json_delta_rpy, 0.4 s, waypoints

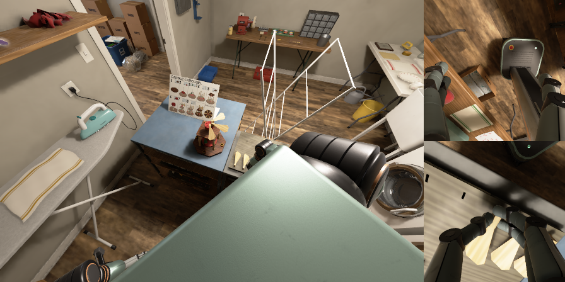R 234 -469 854, -4 5 -100, 48 87 2, 0, tips 0 -10 145, 12 6 146, -12 10 147. L 225 255 1012, 1 4 -100, -3 -100 -4, 126, tips 0 75 145, 12 -74 147, -12 -74 147. Base. Camera 108 -45 1685, 45 -35 -82, -61 -79 0

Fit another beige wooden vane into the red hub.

{"right": {"position": {"x": -0.7, "y": 0.1, "z": 14.8}, "rotation": {"roll": -0.1, "pitch": -0.8, "yaw": -0.5}, "thumb": {"thumb_x": 0.0, "thumb_y": 6.5, "thumb_z": -3.2}, "index": {"index_x": 0.0, "index_y": -1.2, "index_z": -0.2}, "middle": {"middle_x": 0.0, "middle_y": -7.0, "middle_z": -3.0}}, "left": {"position": {"x": 0.6, "y": 0.4, "z": -0.5}, "rotation": {"roll": 0.1, "pitch": -0.3, "yaw": 0.0}}, "base": {"forward": 0.0, "left": 0.0, "turn_left": 0.1}}
